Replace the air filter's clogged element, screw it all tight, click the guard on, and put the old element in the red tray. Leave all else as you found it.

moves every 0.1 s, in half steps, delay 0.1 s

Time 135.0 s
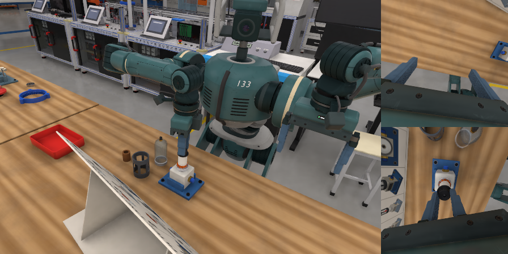C531 R501606391500600500546500589024e447555442 L572581356499600500417499556110e639535387

R500502502500610500500
R500502502500610500500e507474509
R500504504500612500500
R502504504500612500500
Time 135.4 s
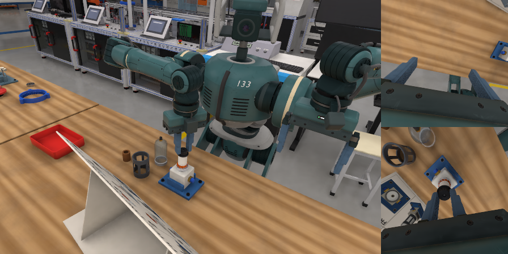C531 R501606391500600500597500526024e448550444 L572581356499600500417499556110e639535387

R502504504500610500500
R502504504500610500500e511470509
R502504504502610498500
R502504504502610498500
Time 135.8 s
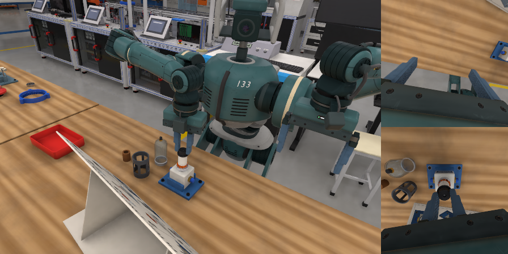C531 R501606391500600500584500446024e450544446 L571580356499600500417499556110e639535387

R502504504500610498500
R502504504500610500500
R502504504502610500500e521468512
R502504504502604498500
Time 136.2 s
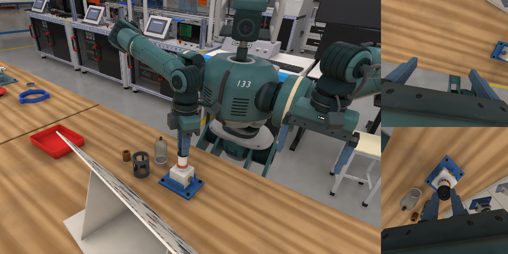C531 R501606391500600500517500401024e454537448 L571581356499600500417499556110e639535387

R502504502500588498500
R502504502500562500500
R502504502502530500500
hold
